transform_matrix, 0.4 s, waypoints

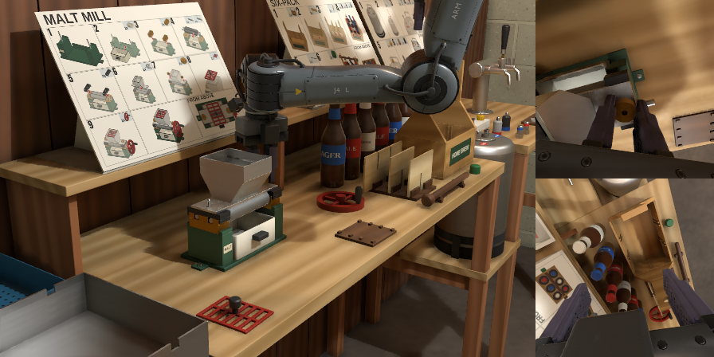R 396 -419 1174, 3 2 -100, -98 22 -2, 94. L 430 308 929, 0 0 -100, -43 -90 0, 26. Base. Camera -347 1329 1332, 57 -76 -30, -80 -60 0
right matrix: -0.220 -0.975 0.025 0.396 -0.975 0.221 0.016 -0.419 -0.021 -0.021 -1.000 1.174; gripper: 0.094
left matrix: 0.901 -0.435 0.003 0.430 -0.435 -0.901 -0.001 0.308 0.003 0.000 -1.000 0.929; gripper: 0.026
base: 0.000 0.000 0.000

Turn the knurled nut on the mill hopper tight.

left matrix: 0.904 -0.428 0.003 0.429 -0.428 -0.904 -0.002 0.305 0.003 0.001 -1.000 0.929; gripper: 0.041
